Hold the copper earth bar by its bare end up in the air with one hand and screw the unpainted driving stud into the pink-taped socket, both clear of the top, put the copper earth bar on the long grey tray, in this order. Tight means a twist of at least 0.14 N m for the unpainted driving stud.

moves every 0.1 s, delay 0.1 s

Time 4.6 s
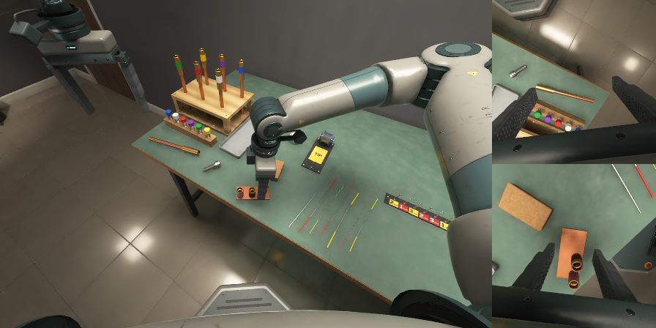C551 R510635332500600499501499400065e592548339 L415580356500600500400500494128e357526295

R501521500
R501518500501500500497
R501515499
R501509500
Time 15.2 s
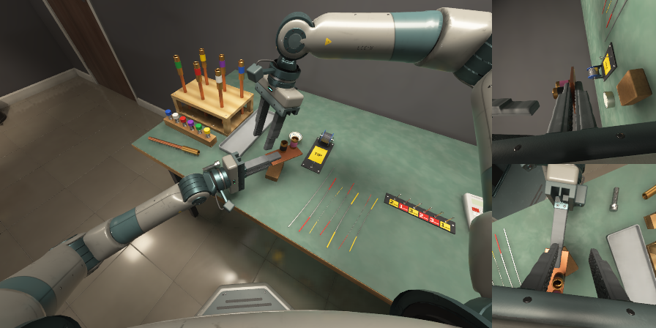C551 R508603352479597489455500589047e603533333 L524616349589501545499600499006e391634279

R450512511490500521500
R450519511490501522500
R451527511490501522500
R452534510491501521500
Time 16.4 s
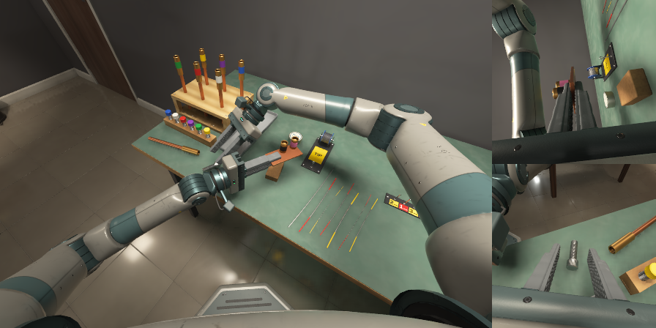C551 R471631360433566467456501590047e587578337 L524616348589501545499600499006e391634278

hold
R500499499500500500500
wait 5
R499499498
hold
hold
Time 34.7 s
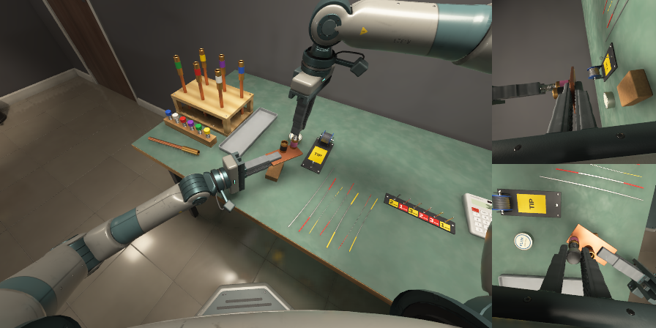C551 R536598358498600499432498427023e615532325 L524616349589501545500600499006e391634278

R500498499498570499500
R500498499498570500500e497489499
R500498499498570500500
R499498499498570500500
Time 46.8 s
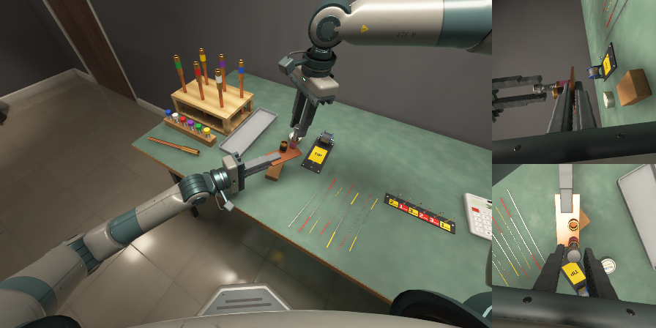C551 R536599358498600499459500591034e614524324 L523616349589501545499600499006e391634278

R499499499501430500500e500510503
R500499499501430500500
R500499499501430501500
R500499499501430501500e500511503
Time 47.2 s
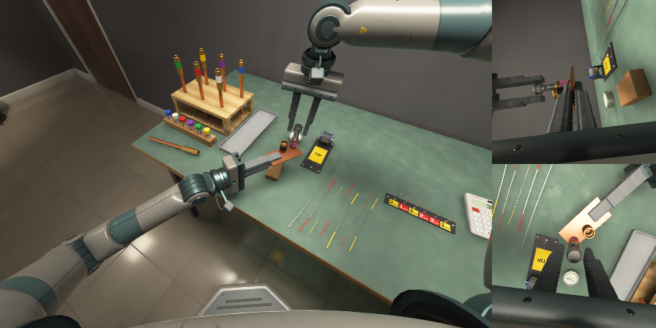C551 R536599358498600499405499531034e615527325 L523616349589501545499600499006e391634278

R500499499501430500500
R499499499502430500500
R499499498502430500500e498508503
R500499498501442500500
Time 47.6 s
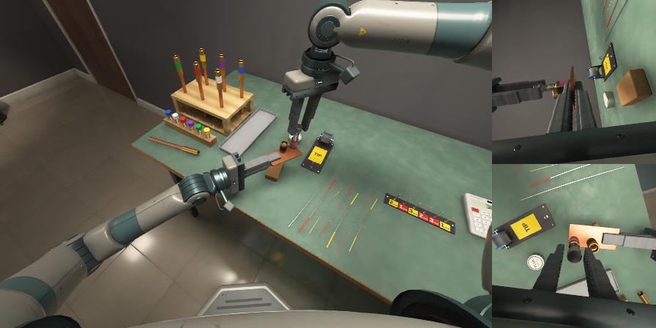C551 R536599359498600499413498450034e615531326 L523616349589501545499600499006e391634278

R500499499501464500500
R500499499
R499499499500496500500
hold
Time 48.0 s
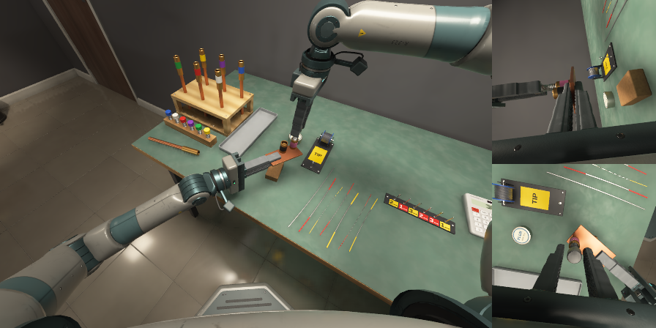C551 R536599359499600499449499414034e615533326 L523616349589501545499600499006e391634278

hold
hold
hold
R500499498500500500466
R500499499500504500500
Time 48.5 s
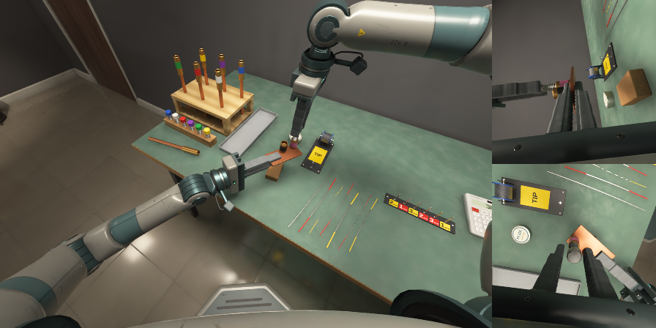C551 R536599358499600499450498414034e615533326 L523616349589501545499600499006e391634278

R501499499500523500500
R500499499500546500500e499494499
R500499499499562499500
R500499499499568499500
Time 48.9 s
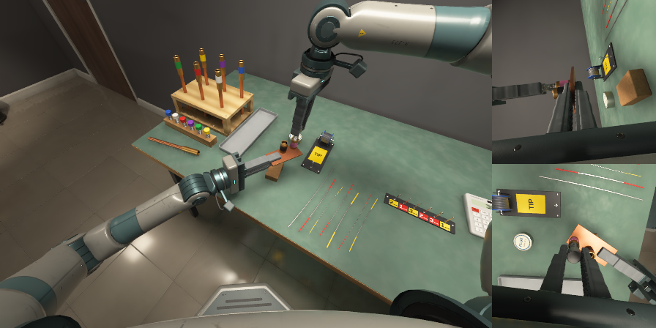C551 R536599358498600499432498427023e615532326 L524616349589501545499600499006e391634278

R500498499499569499500e497492500
R500498499499570499500
R500499499499570499500e497488499
R500499499499570499500
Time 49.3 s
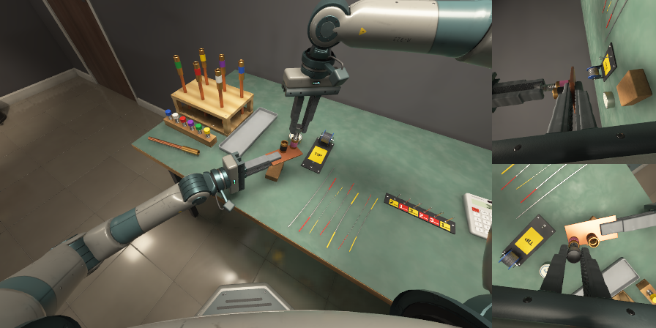C551 R536599358499600499400499500023e615529325 L524616349589501545499600499006e391634279

R499498499499570499500
R499498498499571499500
R499498499499571500500e497490499
R500499499499570500500
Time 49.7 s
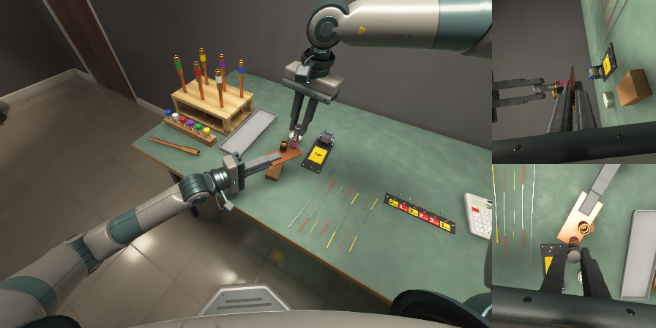C551 R536599358499600499433500574023e614525325 L524616349589501545499600499006e391634278

R500498499499570500500
R500498499499570500500e498490498
R500498498499570500500
R499498499499570500500
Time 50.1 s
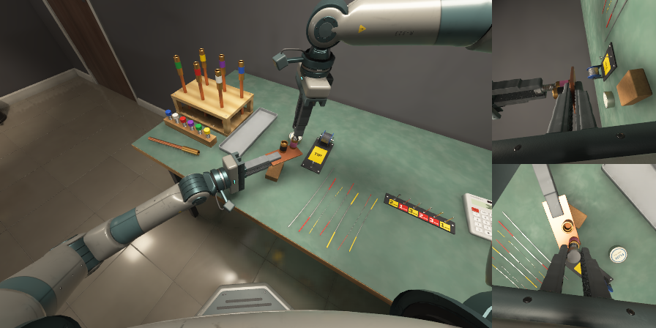C551 R536599358499600499510501600023e613522324 L524616349589501545499600499006e391634278

R499498499499570500500e496488498
R499498499499571500500
R500498499499571499500
R500498498499570499500e495487498
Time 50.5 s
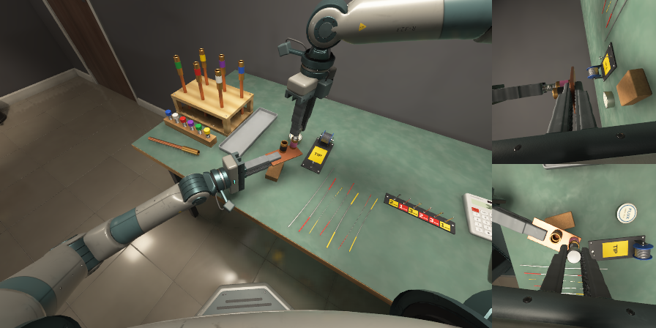C551 R536599358499600499580502560023e612517323 L524616349589501545499600499006e391634278

R500498499499570499500
R499498499499570500500
R499498499499570500500e494485497
R499498499499570499500
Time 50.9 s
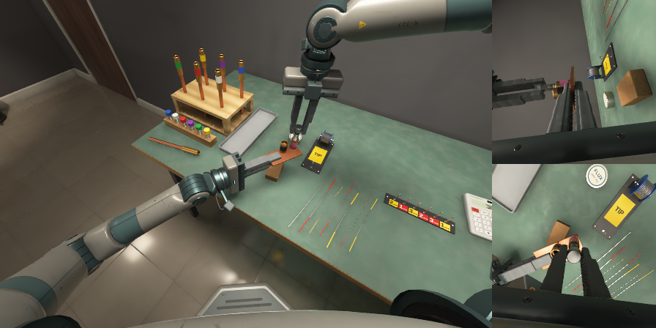C551 R536600358499600498598501481023e611513322 L524616349589501545499600499006e391634278

R500497499499570499500
R500497499499570499500
R500498499499570500500
R500498499499567500500e491483496
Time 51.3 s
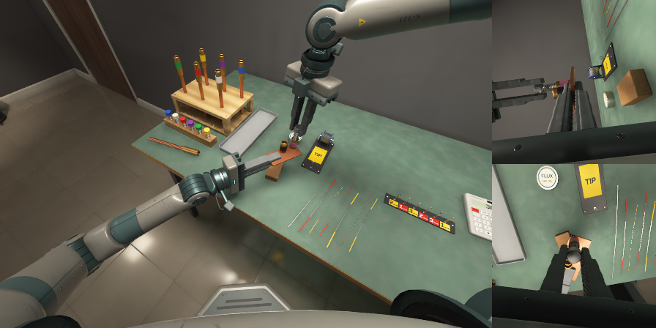C551 R536599358499600499552499414023e609507321 L524616349589501545499600499006e391634278

R500498499500547500500
R500498499500525500511
R500499499
R500500499500502500500
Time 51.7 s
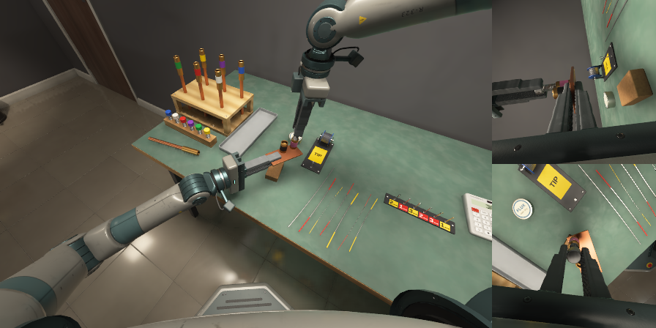C551 R536599358498600499493499400028e607502319 L524616349589501545499600499006e391634278

hold
R499500498500496500500
R499499498500477500500
R500499498501454500500
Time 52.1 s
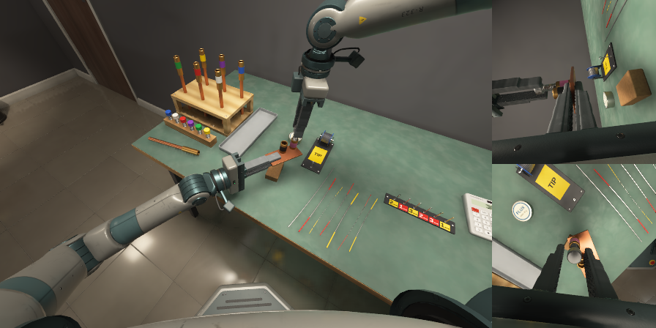C551 R536600359498600499492499400034e606502319 L523617349589501545499600499006e391634278

R500499499501438500500
R500499499501432501500
R500499499501431501500e506518505
R500499499501430501500
